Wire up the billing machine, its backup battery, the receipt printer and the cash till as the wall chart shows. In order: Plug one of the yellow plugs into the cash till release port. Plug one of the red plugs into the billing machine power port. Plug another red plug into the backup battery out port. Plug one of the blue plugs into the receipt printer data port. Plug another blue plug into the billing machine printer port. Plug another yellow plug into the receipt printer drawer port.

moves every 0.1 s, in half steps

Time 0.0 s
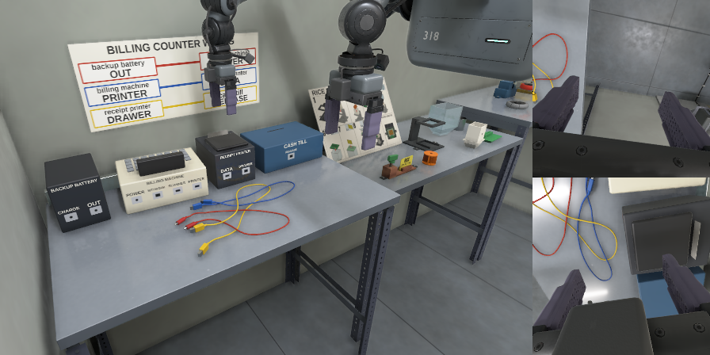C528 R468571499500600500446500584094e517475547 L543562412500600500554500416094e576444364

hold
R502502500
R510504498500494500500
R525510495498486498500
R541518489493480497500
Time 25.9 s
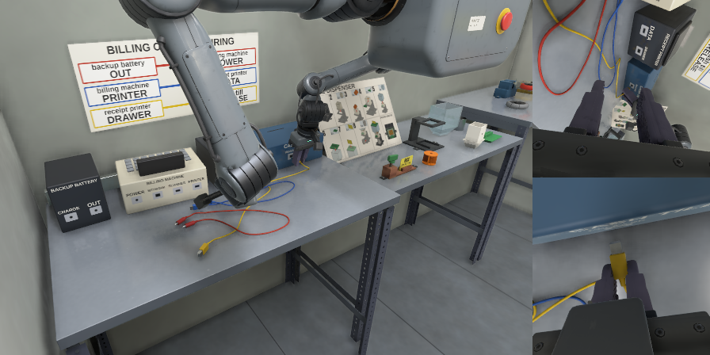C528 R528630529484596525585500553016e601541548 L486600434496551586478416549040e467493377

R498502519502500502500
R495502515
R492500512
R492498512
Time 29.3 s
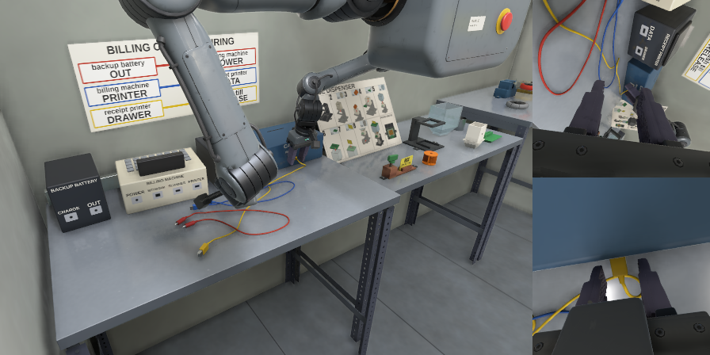C528 R526630534483595525584500554040e601540549 L486600434496551586478416549040e467494377

R498496500 L498500500
R501484496
R506468491
R514458479
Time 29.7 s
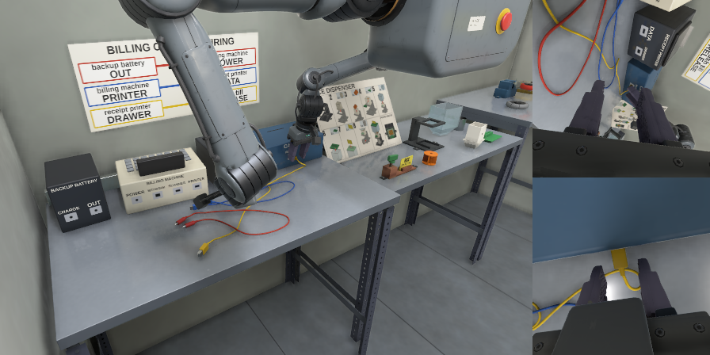C528 R527626533483595525584501554040e601539550 L486600434496551586478416549040e467494377

R521458470
R520468468
R516478477
R508488488
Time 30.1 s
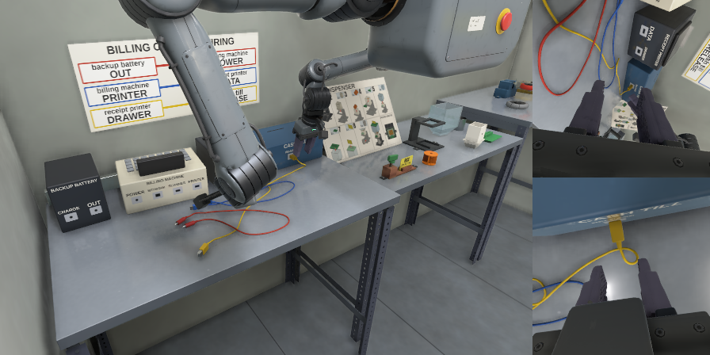C528 R531619527483595525584501554040e602539550 L486600434496551586478416549040e467494377

hold
hold
hold
L498502502500498500500
L492504512502494500500
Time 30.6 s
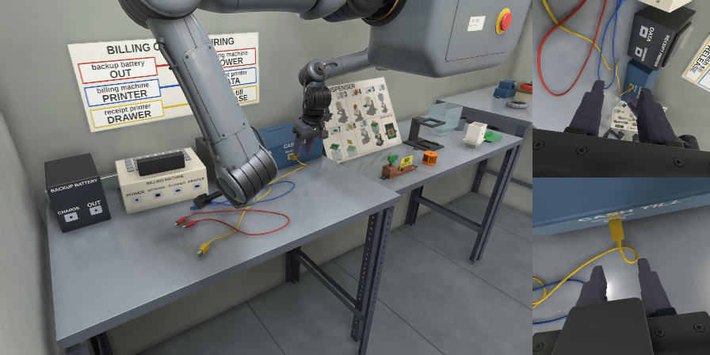C528 R531619527483595525584501554040e602539550 L485601434495551586477416549040e467494377

L482508524502488498500
L470512536504482497500
L460514548505476495500
L454516556507468493500
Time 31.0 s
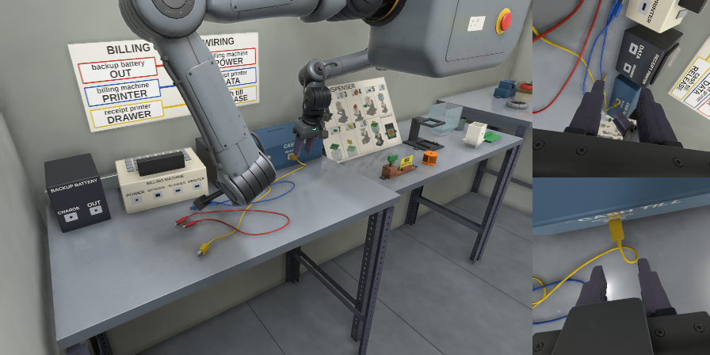C528 R531619527483595525584500554040e602539550 L478603443484548586467415542040e467499377

L445514564509462492500
L436510567510456490500
L426504569514448487500e508550500
L421500566517442482500
